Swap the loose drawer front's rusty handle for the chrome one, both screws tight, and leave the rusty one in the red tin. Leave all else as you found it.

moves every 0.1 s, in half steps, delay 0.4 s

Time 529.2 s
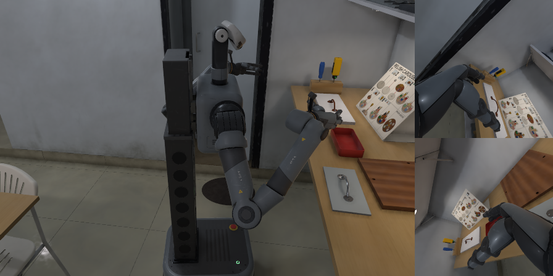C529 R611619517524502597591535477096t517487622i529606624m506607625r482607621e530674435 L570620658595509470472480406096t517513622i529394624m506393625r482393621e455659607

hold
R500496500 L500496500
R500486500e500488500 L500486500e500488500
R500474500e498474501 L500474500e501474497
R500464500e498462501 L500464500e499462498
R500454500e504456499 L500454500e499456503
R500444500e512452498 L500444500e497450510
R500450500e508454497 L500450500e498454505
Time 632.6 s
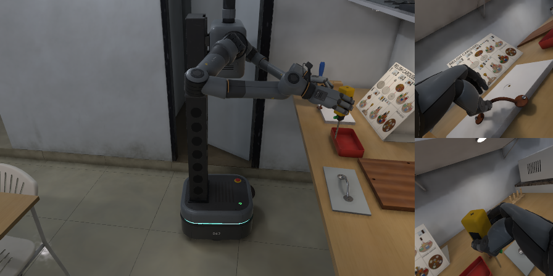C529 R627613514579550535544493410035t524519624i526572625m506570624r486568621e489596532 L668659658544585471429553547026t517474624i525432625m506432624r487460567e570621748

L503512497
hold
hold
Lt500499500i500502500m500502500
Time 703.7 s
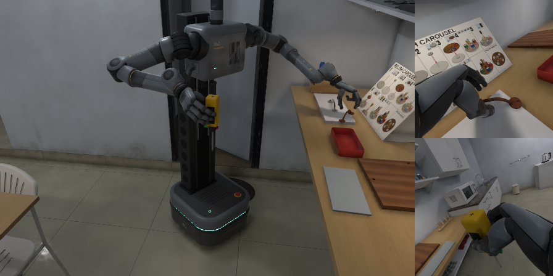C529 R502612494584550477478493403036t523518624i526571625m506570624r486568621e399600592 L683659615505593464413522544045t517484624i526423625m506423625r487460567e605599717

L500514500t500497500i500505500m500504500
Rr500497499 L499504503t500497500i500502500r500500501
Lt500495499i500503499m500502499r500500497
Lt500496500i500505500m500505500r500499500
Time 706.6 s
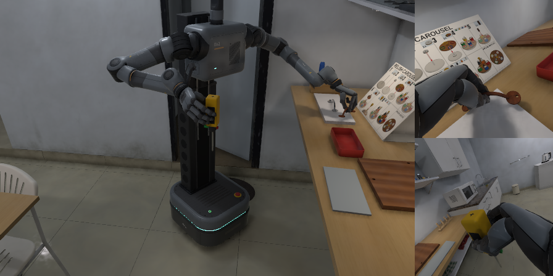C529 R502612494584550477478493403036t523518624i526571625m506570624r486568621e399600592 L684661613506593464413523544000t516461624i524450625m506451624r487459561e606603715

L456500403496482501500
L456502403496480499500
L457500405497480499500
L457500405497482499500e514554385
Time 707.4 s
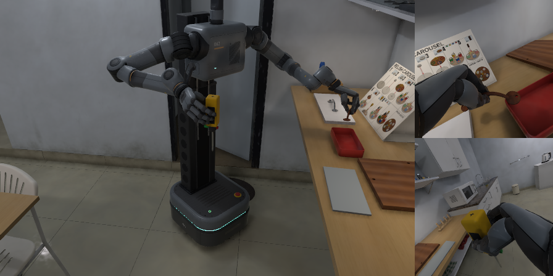C529 R502612494584550477478493403036t523518624i526571625m506570624r486568621e399600592 L670651580514592464405523522000t516461624i524450625m506451624r487459560e610619694

L462500418497484499500e486508386
L468500435498486501500e487500405
L479500459498492501500
L489500481498496501500
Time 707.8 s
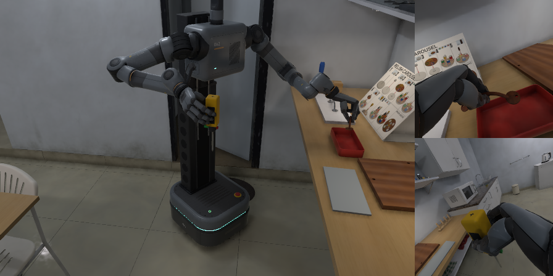C529 R502612494583550477478493403036t523518624i526571625m506570624r486568621e399600592 L660651556520591465403524506000t516461624i524450625m506451624r487459560e609628665

hold
hold
hold
hold
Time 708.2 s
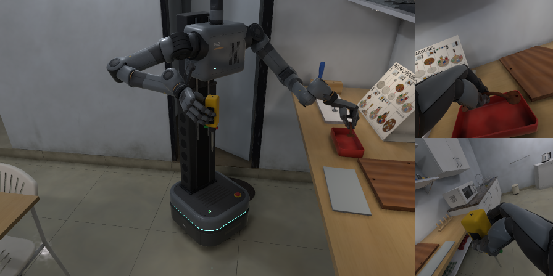C529 R502612494584550477478493403036t523518624i526571625m506570624r486568621e399600592 L656651545523591466403524499000t516461624i524450625m506451624r487459560e607628654

L499506504504498499500
L500512506508498497500
L501520508513496495500
L502530512517494494500
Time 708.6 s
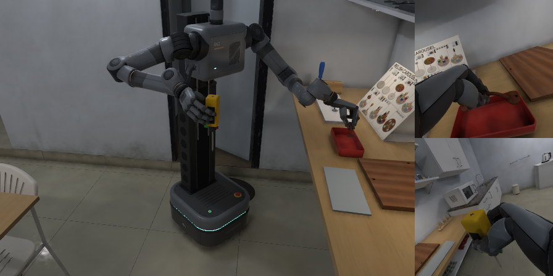C529 R502612494584550477478493403036t523518624i526571625m506570624r486568621e399600592 L656651545523591466403523498000t516461624i524450625m506451624r487459560e607629652

Rt502530491i498482495 L501542508513496495500
L500552506508498497500
L500552506
L500544506
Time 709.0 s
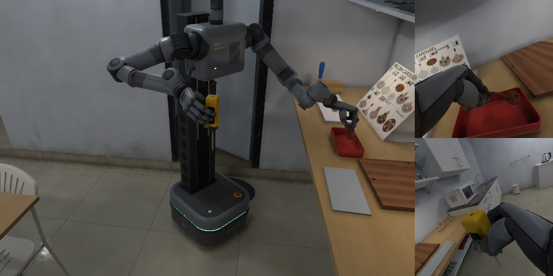C529 R502612494584550477478493403036t523518624i526571625m506570624r486568621e399600592 L656655546526593473403526498000t516461624i524450625m506451624r487459560e607628651

L498532505
L497522503
L499514503
L499512504t501495498i500503499
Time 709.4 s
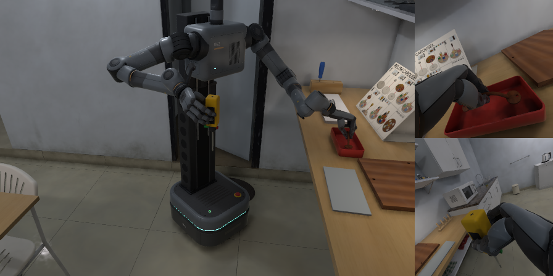C529 R502612494584550477478493403035t524519624i526571625m506570624r486568621e399600592 L657665547528594478404528498000t516461624i524450625m506451624r487459560e605630649

Lt500498500i500501500
Lt500501500i500499500m500499500
L499500503t500501500m500498500
Lt500502500i500498500m500497500
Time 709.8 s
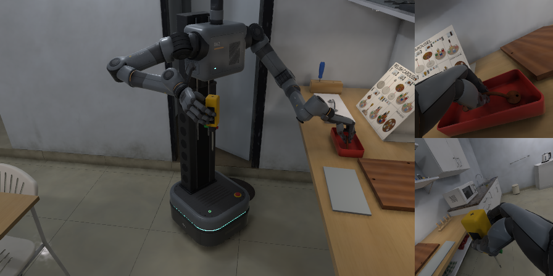C529 R502612494584550477478493403035t524519624i526571625m506570624r486568621e399600592 L657670547528594478404528498000t516461624i524450625m506451624r487459560e603631649

Lt500506500i501491501m500492501r500501503
Lt501511500i501491499m500487501r500501504
Lt501511500i501487501m500486501r500501505
Lt501507500i501490500
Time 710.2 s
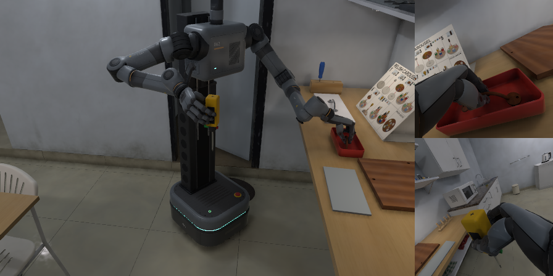C529 R502612494584550477478493403035t524519624i526571625m506570624r486568621e399600592 L657670547528594478404528498000t516462624i524449625m506449624r487459560e603631649

Lm500495500r500500502
hold
Lr500500501
hold
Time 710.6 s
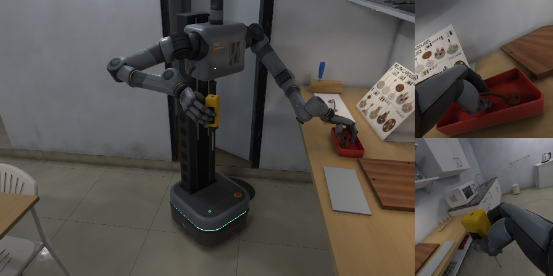C529 R502612494584550477478493403035t524519624i526571625m506570624r486568621e399600592 L657670547528594478404528498022t517473624i525436625m506434625r487460565e603631649

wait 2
L496490506e506490487
L493474509
L493448509
L491426510498500501500t500501500i500498500m500498500
L484412508491504505500t500507500i501492500m500493500
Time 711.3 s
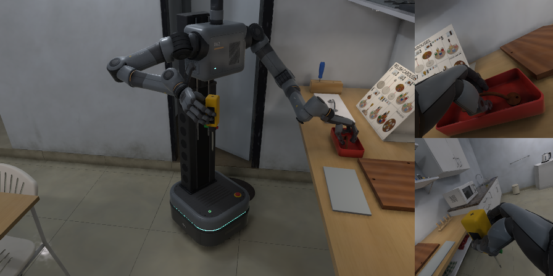C529 R502612494584550477478493403035t524519624i526571625m506570624r486568621e399600592 L657670547528594478404528498025t517474624i525433625m506433625r487460566e603631649

L473412508482508509500t500513500i501487500m500487500e514492514
Rt500530492r500498500 L461422510469514513500t500517500i502484500m500484500e507500531
L450434509459518517500t500516500i501485500m500485500e497510544
L446440511457520518500
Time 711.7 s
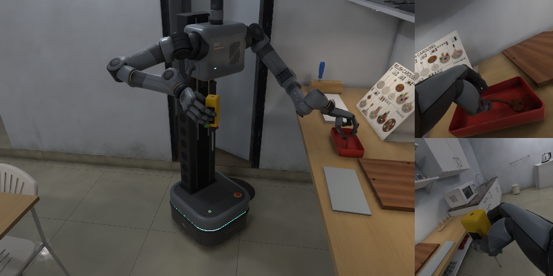C529 R502612494584550477478493403035t524519624i526571625m506570624r486568621e399600592 L655660548528593477404528498025t517474624i525433625m506432625r487460566e605630650

L446442509458522519500
Rr500496499 L445442507458522519500
L445442507456520518500
L446442509456520518500
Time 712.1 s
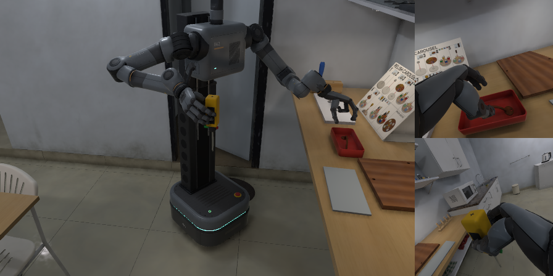C529 R502612494584550477478493403035t523519624i526571625m506570624r486568621e399600592 L647642548516588456402519502058t517490624i527416625m506416625r487460566e606630659

L448444508458520519500
L451450505460520519500e482512519
L455456506465518515500
Rt502530491r500496499 L468468505474512510500
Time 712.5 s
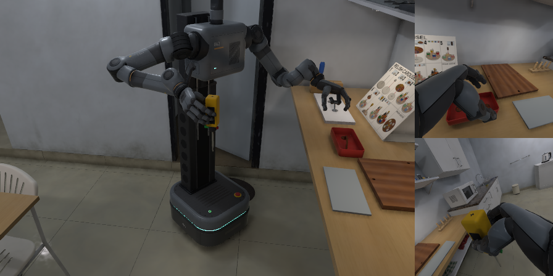C529 R502612494584550477478493403036t523518624i526571625m506570624r486568621e399600592 L634628548495570429401508514068t517496624i527411625m506411625r487460566e601635670

L481480505483506506500
L491492503
L497498503498502501500
hold
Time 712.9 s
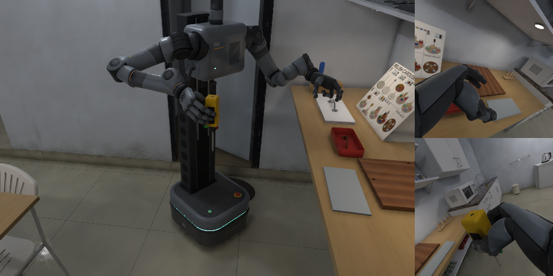C529 R502612494584550477478493403036t523518624i526571625m506570624r486568621e399600592 L622616548476545414404501527068t517496624i527411625m506411625r487460566e595638678

hold
L499502504
hold
L499502503
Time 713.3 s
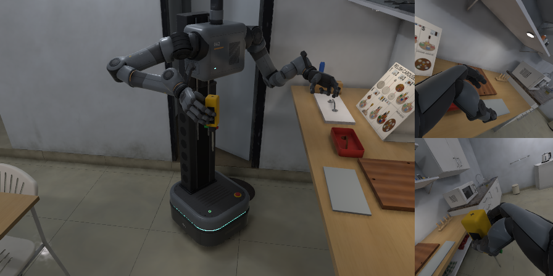C529 R502612494584550477478493403035t523518624i526571625m506570624r486568621e399600592 L620613548472538412405500530068t517496624i527411625m506411625r487460566e593639679

L499504503
L499502503
hold
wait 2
B498500504
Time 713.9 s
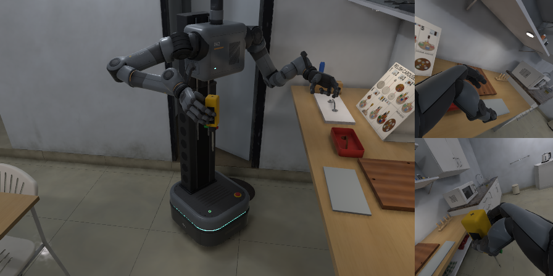C529 R502612494584550477478493403035t523518624i526571625m506570624r486568621e399600592 L620613548472538412405500531068t517496624i527411625m506411625r487460566e593640679

B491500515
B482500532
R497496510 L497498510 B473499552
L500498511 B465498568
R507498502 B459497579
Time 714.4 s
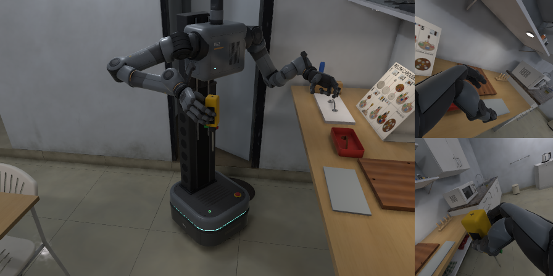C529 R502613495584550478478493403035t523519624i526571625m506570624r486568621e399600592 L620613549472538412405500530068t517496624i527411625m506411625r487460566e592640680

L511508496501498502500 B458496581
B460496577
B464496569
B469497557
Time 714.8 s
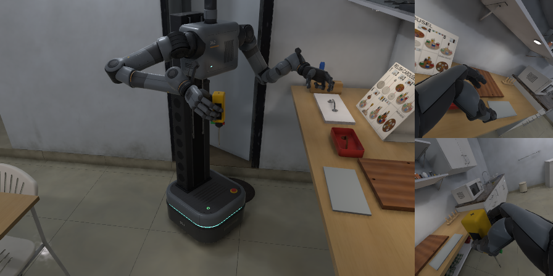C529 R510612505586549486489492401035t523519624i526571625m506570624r486568621e399600587 L621613571482537409402501520068t517496624i527411625m506411625r487460566e583639695

R496496499 L496498499 B476497542
B485498525
R502502495 L504502492 B495498510
R501504496 L504502492500502500500 B506498508
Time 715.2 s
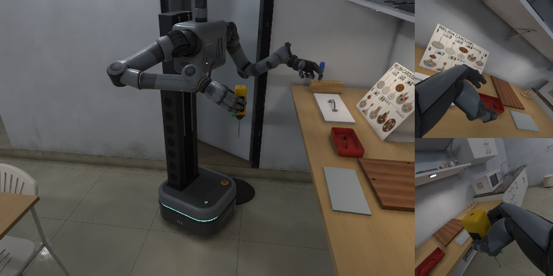C529 R531613522586550506511493401035t523519624i526571625m506570624r486568621e404601577 L625614612502538407400500497068t517496624i527411625m506411625r487460566e558639724

B518499521
R504500501 L504502501 B528499542
L510506503 B536501560
R511500502 B542502570
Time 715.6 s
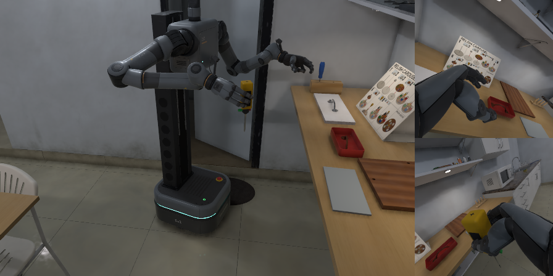C529 R537612531586550514520493402035t523518624i526571625m506570624r486568621e406601574 L622613629511537408401500488068t517496624i527411625m506411625r487460566e545639734

R508498504 L504502505 B545502574
B544503576
L503504520498498501500 B541503573
L505508532 B536502561
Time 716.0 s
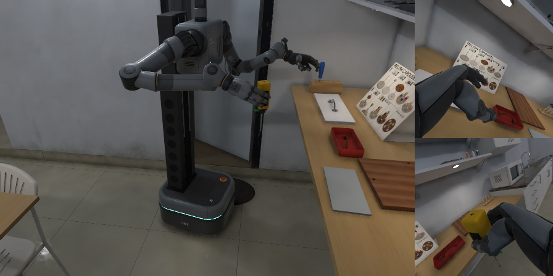C529 R559612533584550522529493405035t523519624i526571625m506570624r486568621e425601564 L635613638519537409402501479068t517496624i527411625m506411625r487460566e549639737

B528502544
R495496517 L497504516 B517501528
B507501511
R487502494 L490496491
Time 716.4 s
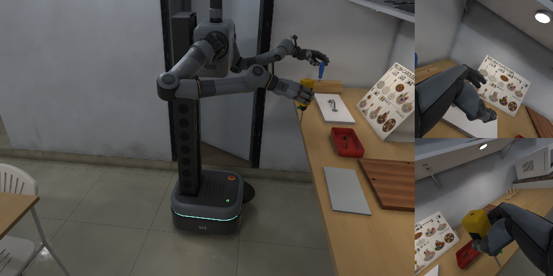C529 R604613543578549539548494413035t523519624i526571625m506570624r486568621e467602548 L655612662538538416409501459068t517496624i527411625m506411625r487460566e549639746

hold
hold
hold
hold
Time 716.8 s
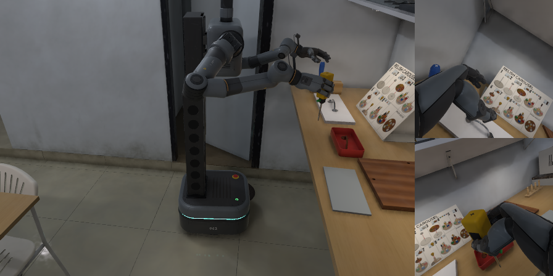C529 R623612555574550546556493418035t523519624i526571625m506570624r486568621e486602544 L663613679546537420413500450068t517496624i527411625m506411625r487460566e548639749

R503506503 L501504502500502500500
hold
hold
hold
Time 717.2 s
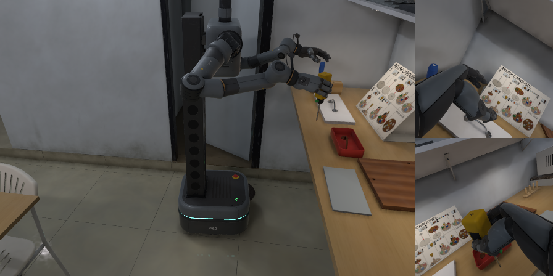C529 R622612555574550546556493417035t523519624i526571625m506570624r486568621e485602544 L663613678546537419413500451068t517496624i527411625m506411625r487460566e549639749

R508500516500500500500 L504504499 B500500500
R516500526 L508510487
R532504548500498500500 L518520472500498500500
R548508568498496501500 L527528458
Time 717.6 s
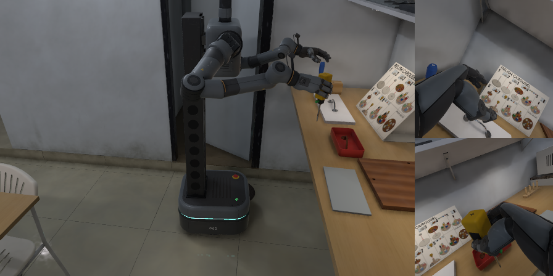C529 R622612555574550546556493417035t523519624i526571625m506570624r486568621e485602544 L663613677545537419413500451068t517496624i527411625m506411625r487460566e549639749

R559508581498496501500e568520477 L537536444
R564508590501496502500 L541540436498498501500
R563508592501496502500 L536536440
R563506592500494500500 L529528451
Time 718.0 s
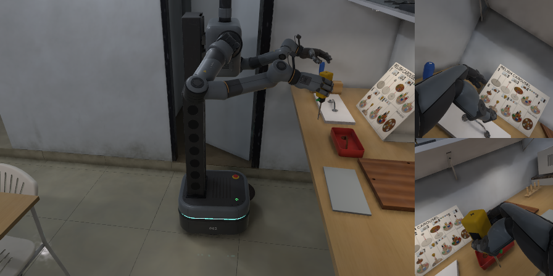C529 R625612560574549546556493417035t523519624i526571625m506570624r486568621e490605543 L664614674546537419413500451068t517496624i527411625m506411625r487460566e551640746

R563504592500494500500 L521520469e532500448
R563504592 L511514483
R563504592500496500500e576526522 L505510496
R562504590500494500500e569522526 L503504501500500500500
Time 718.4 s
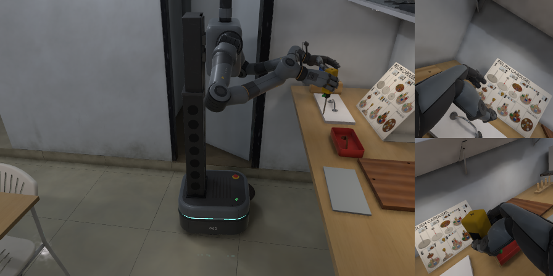C529 R639613579572550548559492419035t523519624i526571625m506570624r486568621e518614538 L673622659547537420413500450068t517496624i527411625m506411625r487460566e559643731

R563504586e564518530
R561504586503496501500e562514535
R562504588503496501500e556510537 L500504506
R564504588500496500500e552506539
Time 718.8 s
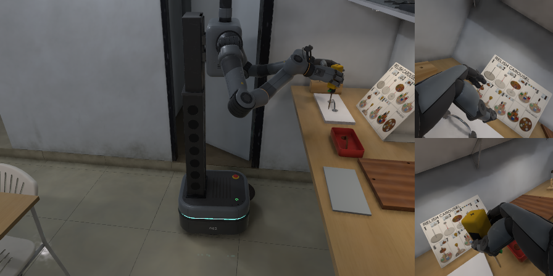C529 R653614599571550550561492421035t523519624i526571625m506570624r486568621e542622546 L675624655547537420414500450068t517496624i527411625m506411625r487460566e561643729

R563506586500496500500e548504540
R560506585502496499500e544500539
R558506579502496499500e538496535
R552504568e529494528
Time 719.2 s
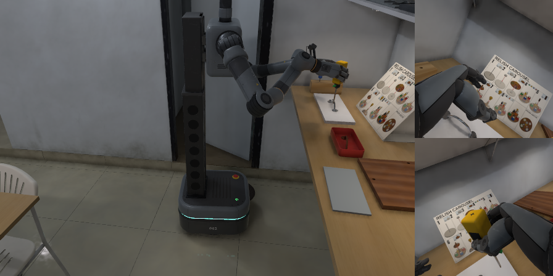C529 R664615615569550552564493423035t523519624i526571625m506570624r486568621e557625555 L676624654547537420414500450068t517496624i527411625m506411625r487460566e561643729

R537504548503498501500e515494512
R524502530
R511502513
R503500503500500500500
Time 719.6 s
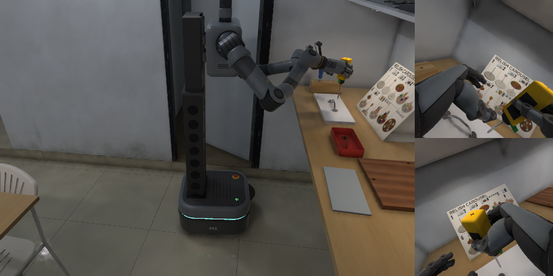C529 R677616634568550554566492425035t523519624i526571625m506570624r486568621e572625570 L676624655547537420414500450068t517496624i527411625m506411625r487460566e560643729

hold
hold
hold
hold
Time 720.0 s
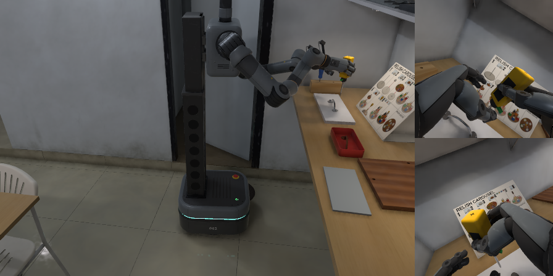C529 R683617642567550555567493426035t523519624i526571625m506570624r486568621e577624576 L676624655547537420414500450068t517496624i527411625m506411625r487460566e561643729

R501502502 L501504504
R503504501 L505504507
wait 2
R501502504
hold
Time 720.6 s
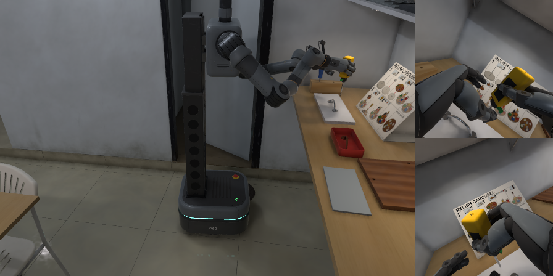C529 R683616641567550555567493426035t523519624i526571625m506570624r486568621e577624576 L676624655547537420414500450068t517496624i527411625m506411625r487460566e561643729

L500504500
L505508490
L509514478
L516520462
L520522455e537492448
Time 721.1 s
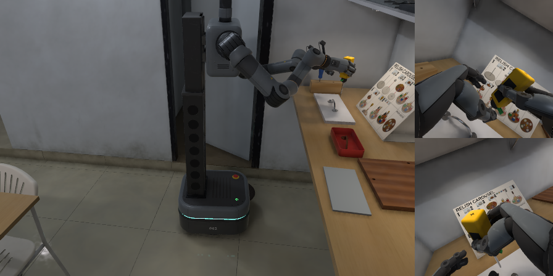C529 R683617641567550555567493426035t523519624i526571625m506570624r486568621e577624576 L676624655547537420414500450068t517496624i527411625m506411625r487460566e561643729

L520520456e543486461
L522518473e537486461
L521512494
L520504510
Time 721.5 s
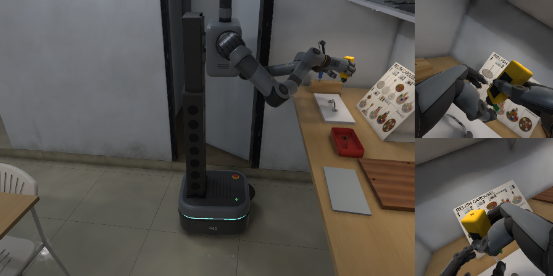C529 R683617642567550555567493426035t523519624i526571625m506570624r486568621e577624576 L679627648547537420414500450068t517496624i527411625m506411625r487460566e563643725

L519502517
L514500516
L509502512t500497500
Lt501495500
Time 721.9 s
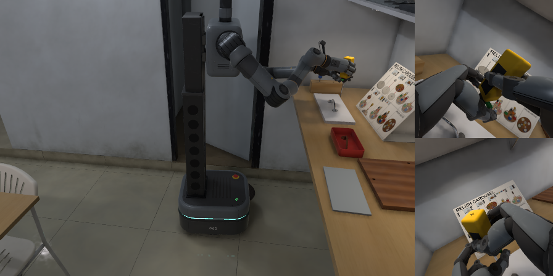C529 R683617641567550555567493426035t523519624i526571625m506570624r486568621e577624576 L684630643547537420414500450069t517497624i527411625m506411625r487460566e569640722

Lt501494500
Lt502493500
hold
Lt502493501
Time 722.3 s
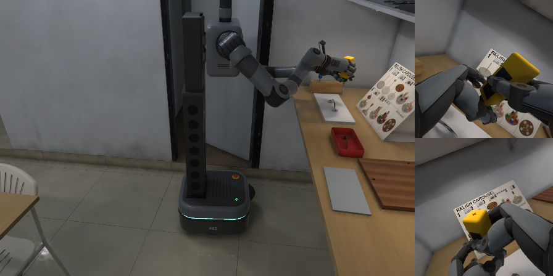C529 R683617642567550555567493426035t524519624i526571625m506570624r486568621e577624577 L686630645547537420413500450072t516500623i527411625m506411625r487460566e570640723

Lt501496501
L497502503t500499501
L489502498t500499500
L479498501
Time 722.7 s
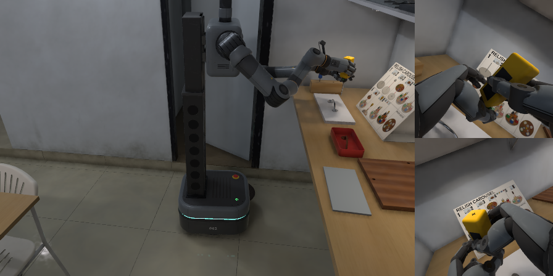C529 R683617642567550555567493426035t524519624i526571625m506570624r486568621e577624576 L686630645547537420414500450066t517494623i527411625m506411625r487460566e570640723

L470490524t500501500
L465482551502502499500t500502500
L466484576509506495500t500503500e486496550
L473494584519510489500e490484567
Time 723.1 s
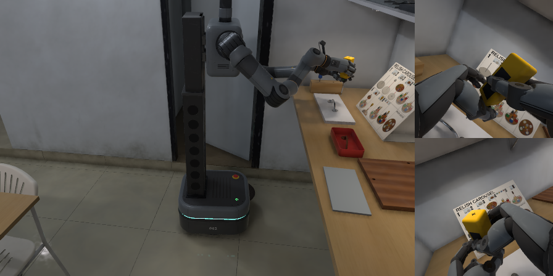C529 R683617642567550555567493426035t524519624i526571625m506570624r486568621e577624576 L684630644547537420414500450065t517493624i527411625m506411625r487460566e569640723

L492514573531518480500
R500502500 L508532557538522476500
R495506493500504500500 L515542548540524475500
R486510486500508500500 L516540545542524474500
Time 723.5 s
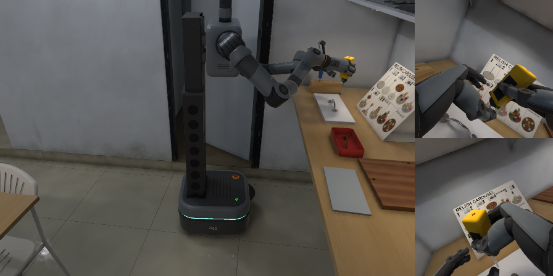C529 R683617641567550555567493426035t524519624i526571625m506570624r486568621e577624576 L677626656546540421412505452067t517495624i527411625m506411625r487460566e564641732

R477520478500514500500 L514538546542522474500
R473530473500516500500 L513538548539522473500
R479542482500512500500 L513542547539524473500
R490546491e462514467 L514542546542524474500
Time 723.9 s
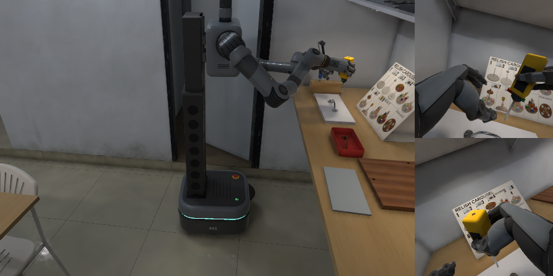C529 R682617640568550554565492425035t524519624i526571625m506570624r486568621e577624576 L678633668542554427410533472068t517496624i527411625m506411625r487460566e562634749

R499538498501502502500e469508468 L514542546542522474500
R502526499e475504471 L514542546540522475500
L514540544540524475500
R499504503 L513540542538522476500
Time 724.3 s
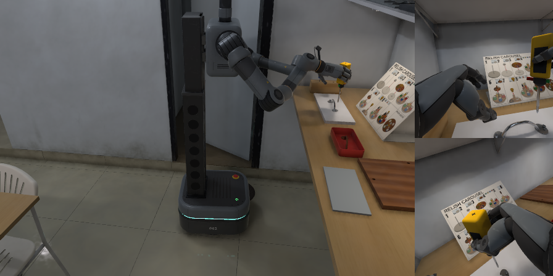C529 R677624635573550548558492419035t524519624i526571625m506570624r486568621e571628575 L681641678543567439416555502068t517496624i527411625m506411625r487460566e564626757

L508544533529518481500
L506546523521512488500
L505550513511506494500
L502548506
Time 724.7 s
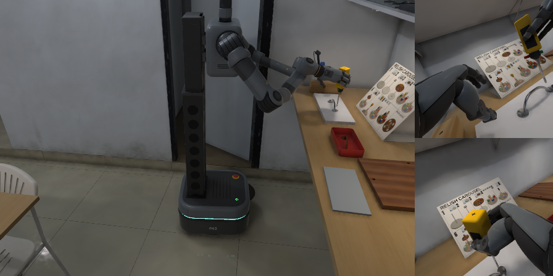C529 R677628635573550547558493419035t524519624i526571625m506570624r486568621e570630574 L685649688547575454432564534068t517496624i527411625m506411625r487460566e566622760

L501538502500500500500
L501528502
L501522502
L501522502
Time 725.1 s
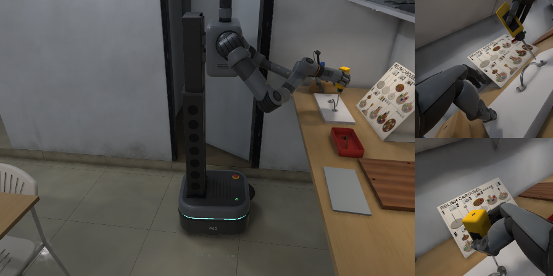C529 R677629635573550547558493419035t524519624i526571625m506570624r486568621e570630574 L686661692550576460440564548068t517496624i527411625m506411625r487460566e567625756

hold
hold
Lt499505500
Lt499506499
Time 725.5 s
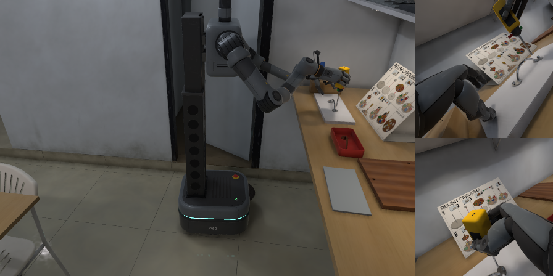C529 R676628635573550547558493419035t524519624i526571625m506570624r486568621e570630574 L685663692550576460440564548065t517493624i527411625m506411625r487460566e567626755

Rt500530492 Lt499507499
Lt499508499
R507504502
R509506501 Lt499509500
hold
